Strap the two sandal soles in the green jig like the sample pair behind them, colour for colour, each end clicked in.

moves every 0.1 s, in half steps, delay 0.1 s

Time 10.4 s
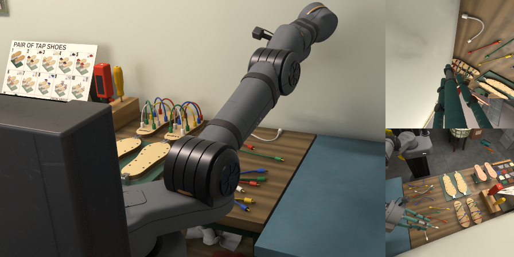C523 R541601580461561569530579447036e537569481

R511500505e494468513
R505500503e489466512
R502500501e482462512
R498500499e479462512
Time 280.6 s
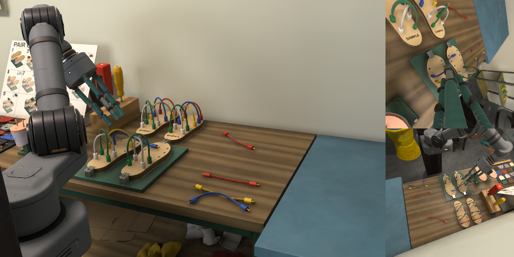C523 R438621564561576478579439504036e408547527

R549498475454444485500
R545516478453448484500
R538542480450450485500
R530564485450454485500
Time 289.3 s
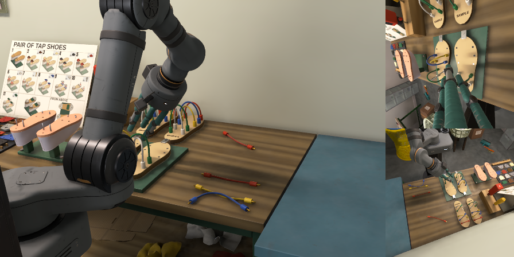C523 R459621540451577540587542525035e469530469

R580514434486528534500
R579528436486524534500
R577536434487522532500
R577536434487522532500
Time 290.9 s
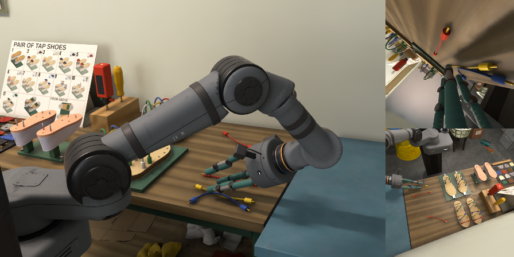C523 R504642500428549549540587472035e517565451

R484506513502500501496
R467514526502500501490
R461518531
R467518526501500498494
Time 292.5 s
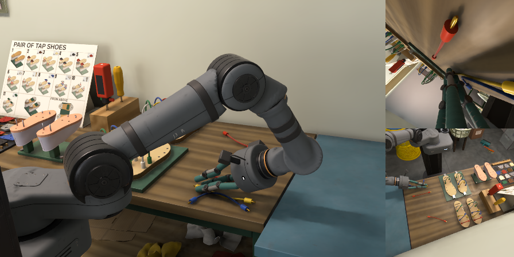C523 R496647506428548550539588473014e515565456

hold
hold
hold
hold
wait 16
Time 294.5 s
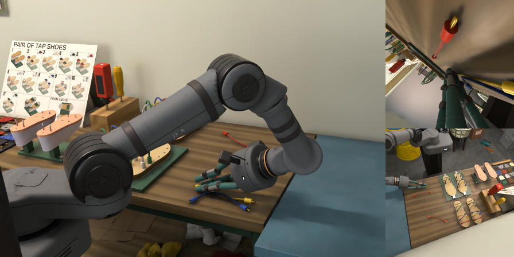C523 R496647506428548550539588473013e515565456

hold
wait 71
R499478504497500498500
R497452508491500492500
R487428515479500481500
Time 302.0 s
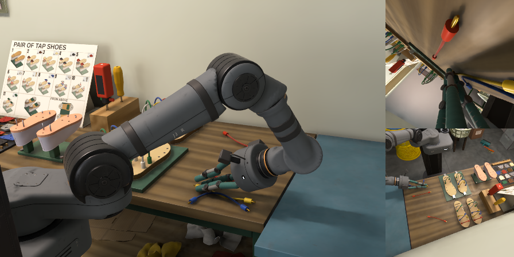C523 R496645507428549550540587472013e514564456

R480414525468502473500
R474408533461502468500e389390520
R470412540460502467500
R463426550458504466500
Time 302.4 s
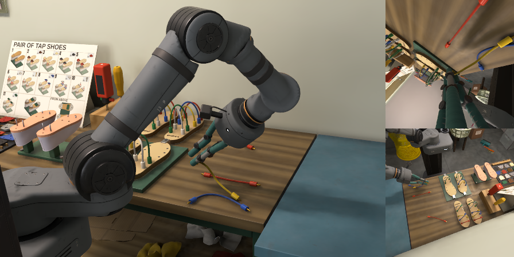C523 R493628512440571538554570454013e496541459

R455444564457506463500
R449466577459506461500
R445484583462506464500
R442496584464508465500
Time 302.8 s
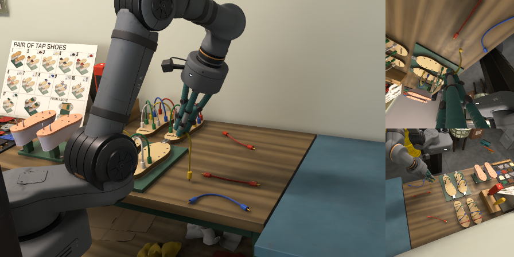C523 R484615525464592514568536436013e474530470

R444500580468508466500
R454500566473506472500
R469500544482504480500
R487500522492502490500
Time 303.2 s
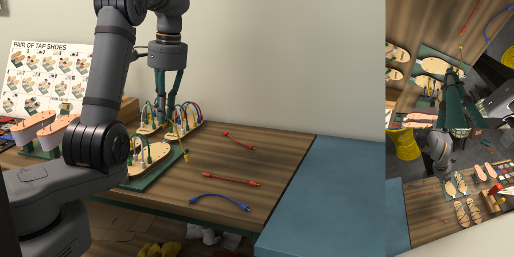C523 R472614541488599491569502428013e461532493

hold
hold
hold
hold
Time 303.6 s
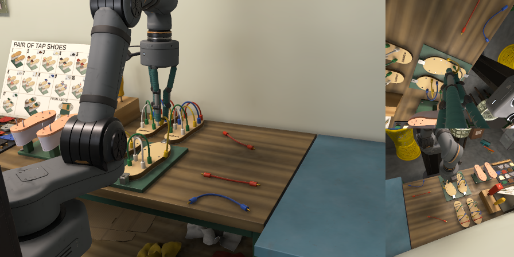C523 R471614544493599488568496427013e458533497

hold
hold
hold
hold
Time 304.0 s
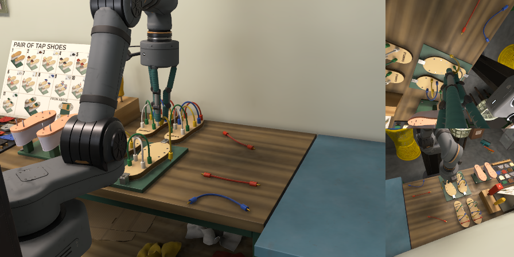C523 R471614544493599488569496427013e458533497

hold
hold
hold
hold
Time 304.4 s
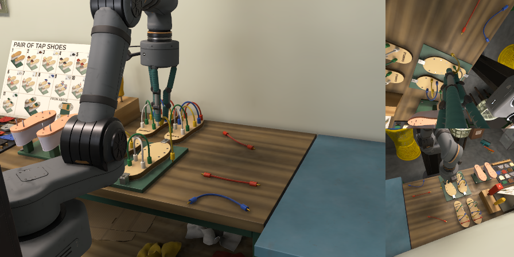C523 R471614544493599488569496427013e458533497

hold
hold
hold
hold
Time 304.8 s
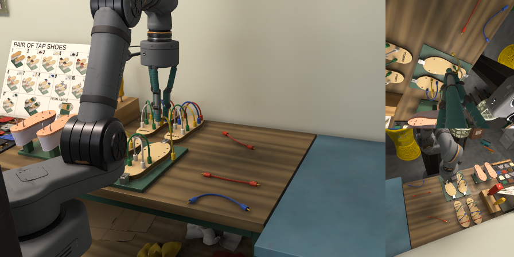C523 R471614544493599488569496427013e458533497

hold
hold
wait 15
R500504500
R497522500498500499500
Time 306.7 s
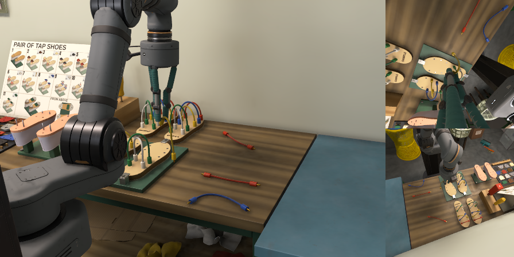C523 R471615544493599488569496427013e458533497

R494540505495500497500
R479544520488500486500
R464540531482500477500
R454536538478500472500
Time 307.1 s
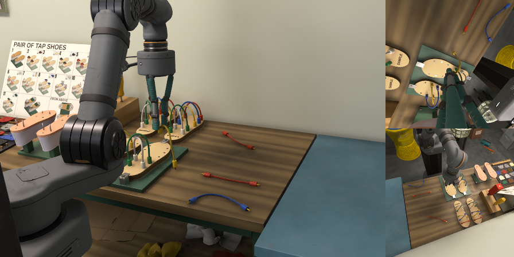C523 R469621546496599483568490428013e457536502

R454536538476500471500
R458536536476500471500
R460536533478500472500
R469534527483498476500
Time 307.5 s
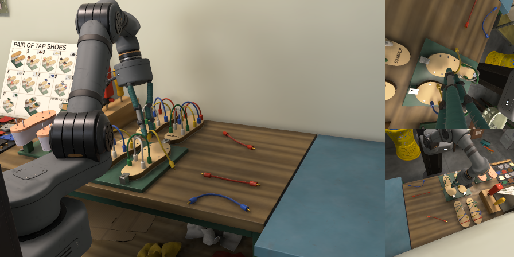C523 R458630554518591464563461433013e443546521

R480530518488498482500
R492516509494500491500
hold
R501500498500500500500
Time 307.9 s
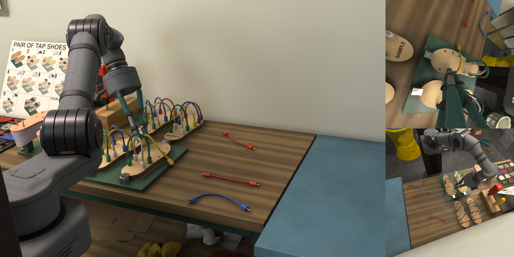C523 R454635558529586457558449437013e433556532

hold
hold
hold
hold
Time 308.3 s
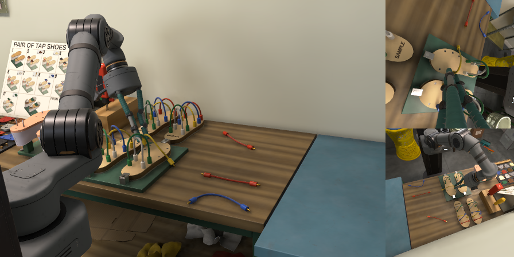C523 R454635558529585457558449437013e433556532

hold
hold
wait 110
R499504502498500499500
R499510502
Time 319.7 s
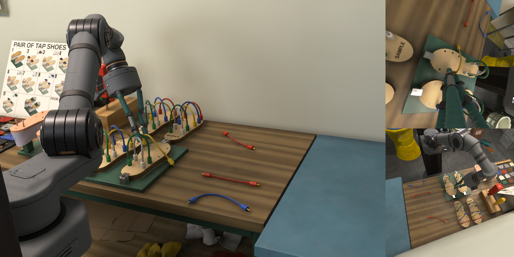C523 R454635558529586457558449437013e433556532

R499512502498500499500
R500510500
R500512500
R501516498
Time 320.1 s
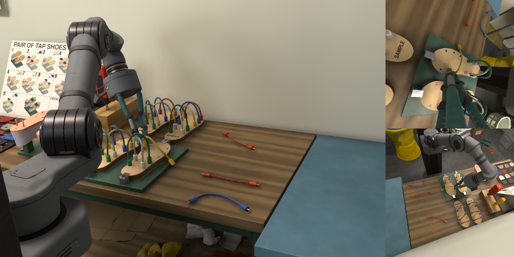C523 R454637558529585456557447437013e432558533

R501520498
R504524498
R504530498
R504534498
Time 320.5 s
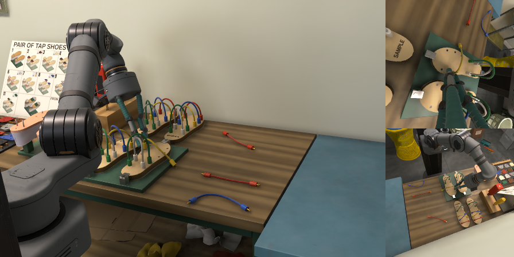C523 R454639558530585456557447437013e432559534

R504530498
hold
hold
hold
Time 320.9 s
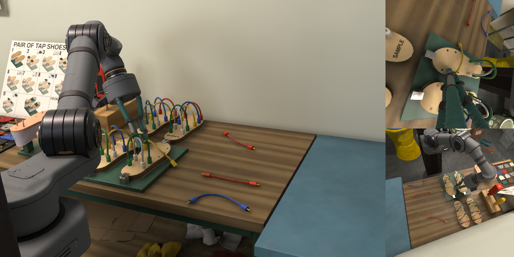C523 R454640558531584456556446437013e432560535

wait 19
R503518500
R502506501
R502502501
R502498501
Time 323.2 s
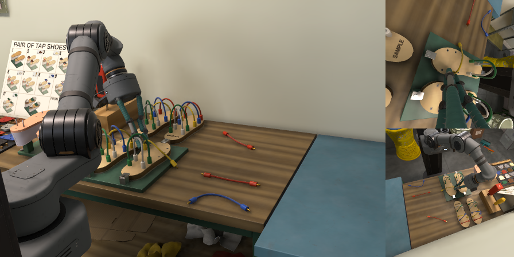C523 R454640558530584455557447437013e432560534

hold
hold
hold
hold
hold
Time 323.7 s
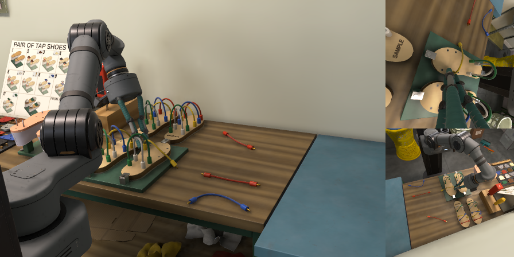C523 R454640558529585456558448437013e433559534

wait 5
R500498500500500500510
R500498500500500500506
R500498500
hold
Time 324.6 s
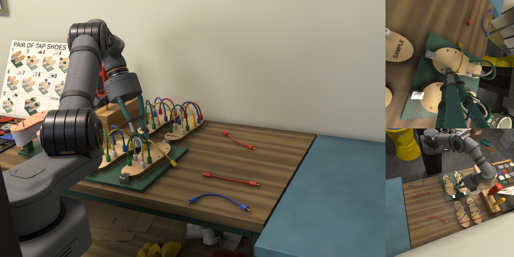C523 R455640558529585456558448437020e433559534

hold
R501498498509500504500
R503494495524498514500e540454443
R508490491538500526500
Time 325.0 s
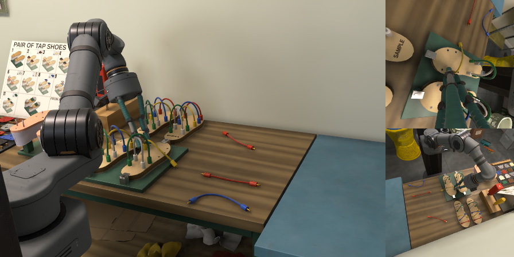C523 R454640558529585456558448437019e434557532

R511490488546500532500
R507494490546500532500
R503498492543500530481
R502500497530502521500
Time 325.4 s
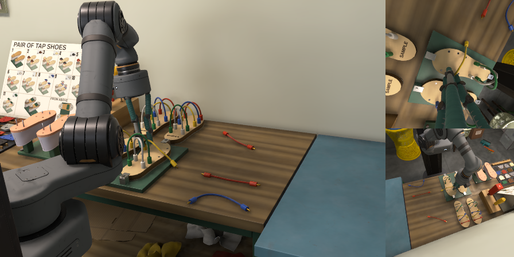C523 R456638556510599487565483426019e447543511

R501498498512502511500
R497500500502500504500
hold
hold
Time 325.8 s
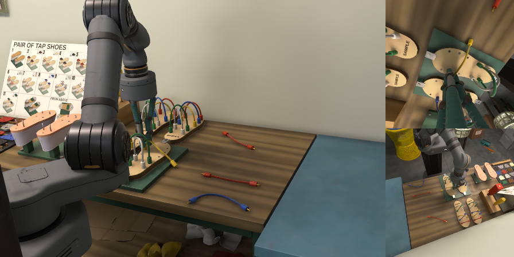C523 R456638555501600499565499424011e452539501

hold
hold
hold
hold
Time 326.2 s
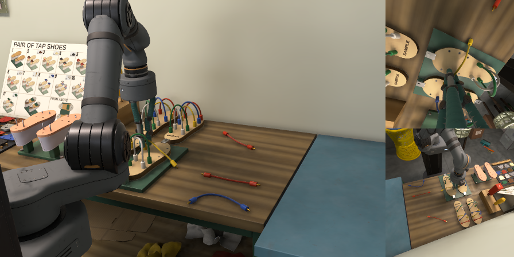C523 R456638555501600500565499424010e452539501

R500504500
R500510500
R500516500
R500522500
R500528500
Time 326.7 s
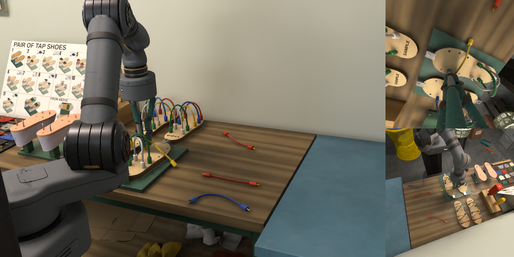C523 R456638555501600500565500424010e452539502

R500534500
hold
hold
hold
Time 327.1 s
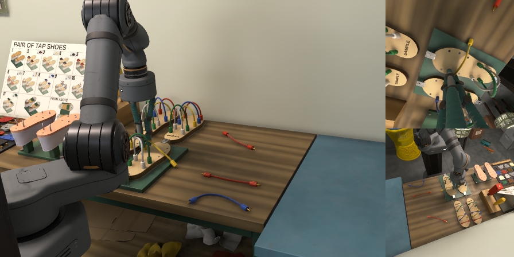C523 R456638555501600501565500424010e452539502

R502522501
R502508501
R500502500
R500498500
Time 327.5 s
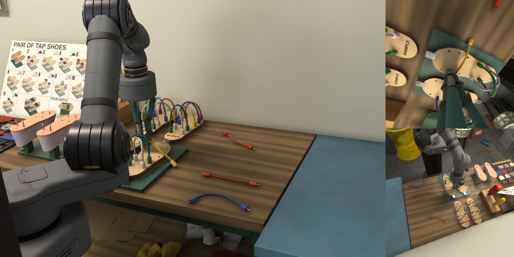C523 R456638555500600500566500424010e452539501

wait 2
R500496500500500500510
R500496500500500500507
hold
R500500500
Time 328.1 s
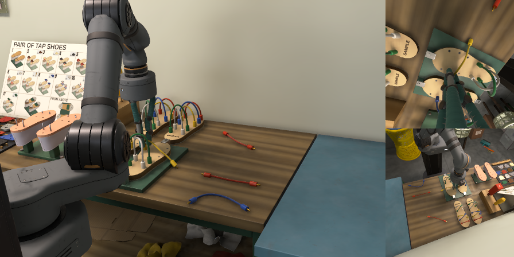C523 R456638555500600500566500425015e452539501

R500498500
R500480500
R500458500
R500436500500498500500
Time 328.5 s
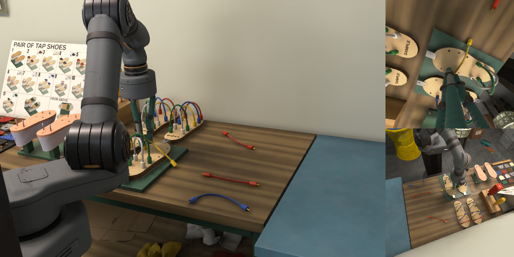C523 R456636555500600500566499424018e452538501

R502424497498494499515
R514428488495476497500
R525448481491454492518
R533480477488442489500
